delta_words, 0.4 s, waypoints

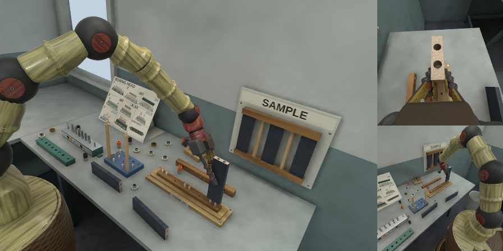R 161 640 751, 45 82 -36, -62 0 -78, 15. Base. Camera 812, 4 48 88, 100 -9 0

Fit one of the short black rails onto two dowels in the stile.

R left 1 down 9 away 1 tipaway 0 close 15 B500500500
